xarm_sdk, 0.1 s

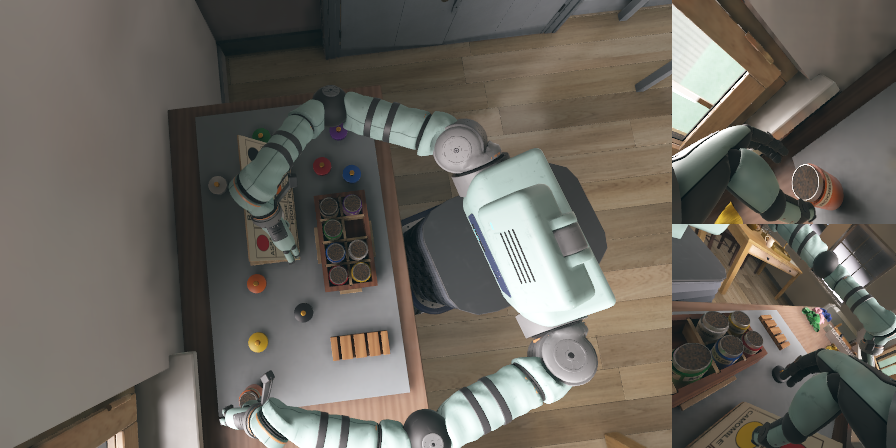R 537 -200 163, 0 0 -100, 0 100 0, 60, tips 12 3 105, 18 75 105, 3 75 105. L 770 110 119, -1 -1 -100, -100 6 1, 60, tips 12 -3 104, 18 -75 105, 3 -75 105. Base. Camera 469 -70 1105, -5 -13 -99, -93 38 0
right.set_servo_cartesian([537.4, -200.4, 162.9, 179.8, -0.3, -180.0])
right.set_gripper_position(629)
right.move_thumb(12.3, 2.9, 104.6)
right.move_index(18.0, 75.1, 105.3)
right.move_middle(3.4, 75.2, 105.3)
left.set_servo_cartesian([770.4, 109.9, 118.8, 179.3, -0.3, -93.4])
left.set_gripper_position(628)
left.move_thumb(12.2, -3.1, 104.2)
left.move_index(17.8, -75.3, 105.4)
left.move_middle(3.1, -75.2, 105.3)
base.move(0.0, 0.0, 0.0)

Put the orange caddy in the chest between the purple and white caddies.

right.set_servo_cartesian([536.6, -200.4, 163.8, 179.9, 0.1, -180.3])
right.set_gripper_position(631)
right.move_thumb(12.4, 2.8, 104.5)
right.move_index(17.9, 74.7, 105.2)
right.move_middle(3.4, 75.4, 105.3)
left.set_servo_cartesian([773.3, 109.9, 106.2, 179.9, 0.0, -92.9])
left.set_gripper_position(632)
left.move_thumb(12.2, -2.4, 104.2)
left.move_index(17.8, -75.4, 105.4)
left.move_middle(3.2, -74.9, 105.3)
base.move(0.0, -0.1, 0.0)
